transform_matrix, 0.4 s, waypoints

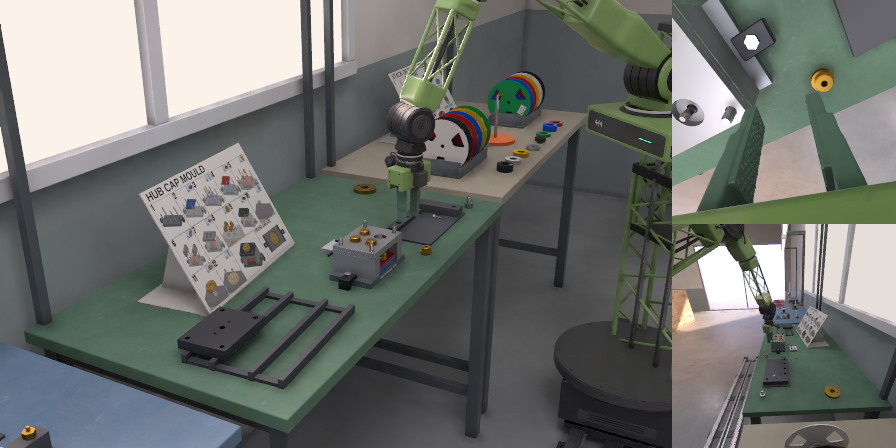R 874 156 105, 0 0 -100, -88 -47 0, 37. Base. Camera 1559 1771 788, -27 -89 -37, -95 30 -2
matrix: 0.474 -0.881 0.004 0.874 -0.881 -0.474 -0.004 0.156 0.006 -0.001 -1.000 0.105; gripper: 0.037
base: 0.000 0.000 0.000

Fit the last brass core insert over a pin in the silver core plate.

matrix: 0.473 -0.881 -0.001 0.821 -0.881 -0.473 -0.005 0.153 0.004 0.003 -1.000 0.046
